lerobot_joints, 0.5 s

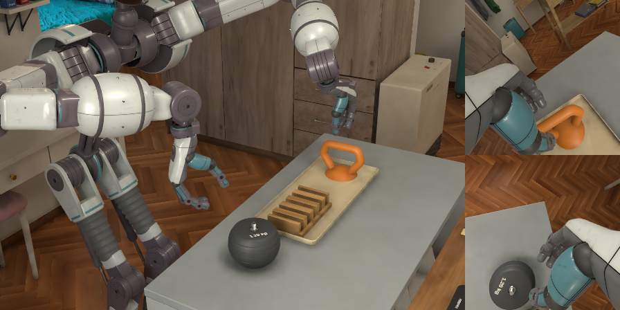R joints 139 66 -118 132 -87 75 20, 561 -236 215, 49 46 -74, -54 -51 -67, 49, tips 21 23 153, 33 93 155, 9 93 154. L joints 140 49 -129 112 81 -97 145, 656 345 189, -2 -3 -100, -4 -100 3, 49, tips 21 -23 153, 30 -93 154, 6 -93 154. Torso joints 480. Base. Camera 1369 -1358 1004, -49 75 -45, 84 54 -3
{"right_j1.pos": 138.8, "right_j2.pos": 65.8, "right_j3.pos": -117.7, "right_j4.pos": 131.6, "right_j5.pos": -86.6, "right_j6.pos": 75.4, "right_j7.pos": 20.1, "right_grip.pos": 42, "right_thumb_x.pos": 21.4, "right_thumb_y.pos": 22.9, "right_thumb_z.pos": 152.9, "right_index_x.pos": 33.4, "right_index_y.pos": 92.7, "right_index_z.pos": 154.7, "right_middle_x.pos": 8.9, "right_middle_y.pos": 92.8, "right_middle_z.pos": 154.4, "left_j1.pos": 140.2, "left_j2.pos": 48.8, "left_j3.pos": -129.0, "left_j4.pos": 112.0, "left_j5.pos": 80.8, "left_j6.pos": -96.6, "left_j7.pos": 145.2, "left_grip.pos": 42, "left_thumb_x.pos": 21.4, "left_thumb_y.pos": -23.1, "left_thumb_z.pos": 153.4, "left_index_x.pos": 29.6, "left_index_y.pos": -92.8, "left_index_z.pos": 154.4, "left_middle_x.pos": 6.0, "left_middle_y.pos": -93.1, "left_middle_z.pos": 154.2, "t1.pos": 479.7, "forward.pos": 0.0, "left.pos": 0.0, "turn_left.pos": 0.0}

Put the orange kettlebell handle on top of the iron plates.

{"right_j1.pos": 139.0, "right_j2.pos": 65.8, "right_j3.pos": -117.6, "right_j4.pos": 131.6, "right_j5.pos": -86.5, "right_j6.pos": 75.6, "right_j7.pos": 20.2, "right_grip.pos": 41, "right_thumb_x.pos": 21.5, "right_thumb_y.pos": 22.6, "right_thumb_z.pos": 152.9, "right_index_x.pos": 33.3, "right_index_y.pos": 92.8, "right_index_z.pos": 154.7, "right_middle_x.pos": 8.8, "right_middle_y.pos": 92.3, "right_middle_z.pos": 154.4, "left_j1.pos": 141.2, "left_j2.pos": 50.3, "left_j3.pos": -131.0, "left_j4.pos": 111.7, "left_j5.pos": 79.5, "left_j6.pos": -97.6, "left_j7.pos": 146.2, "left_grip.pos": 42, "left_thumb_x.pos": 21.7, "left_thumb_y.pos": -22.6, "left_thumb_z.pos": 153.3, "left_index_x.pos": 29.6, "left_index_y.pos": -93.0, "left_index_z.pos": 154.5, "left_middle_x.pos": 5.5, "left_middle_y.pos": -93.1, "left_middle_z.pos": 154.3, "t1.pos": 478.9, "forward.pos": 0.0, "left.pos": 0.0, "turn_left.pos": 0.0}
